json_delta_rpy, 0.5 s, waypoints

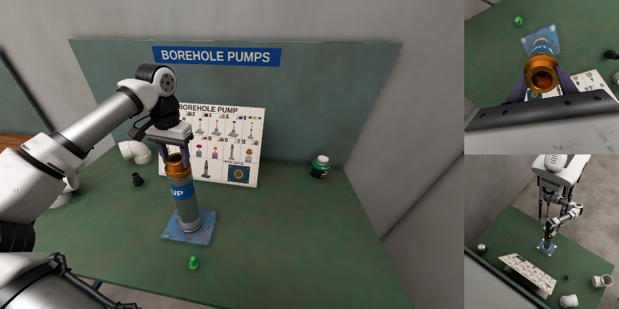R 647 206 327, 0 0 -100, 20 98 0, 56. Base. Head 5 36. Camera 257 7 646, 80 7 -59, 9 -100 0

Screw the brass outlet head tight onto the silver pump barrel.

{"arm": {"position": {"x": -1.0, "y": 0.9, "z": 0.0}, "rotation": {"roll": 0.0, "pitch": 0.0, "yaw": 2.1}, "grip": 0.61}, "base": {"forward": 0.2, "left": -0.5, "turn_left": 0.0}}
